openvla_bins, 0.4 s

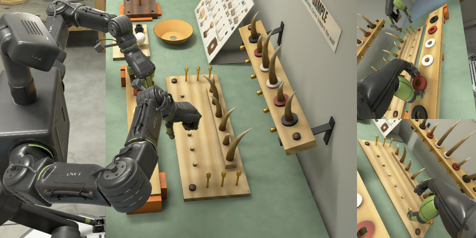R 9 32 1360, 1 69 73, 80 -44 40, 54, tips 15 12 124, 23 82 125, 6 81 125, -10 40 66, -21 39 60. L -133 -102 1573, 0 73 69, -67 -51 54, 39, tips 15 -19 124, 24 -73 125, 6 -73 125, -10 -42 59, -22 -41 54. Base. Camera 1089, 2 -73 -69

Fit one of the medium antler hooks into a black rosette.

175 100 150 139 202 202 145 128 128 128 128 128 128 128 128 128 128 128 128 128 128 128 124 131 131 128 130 129 65 128 131 129 128 127 128 128 128 128 128 128 127 128 128 127 128 128 128
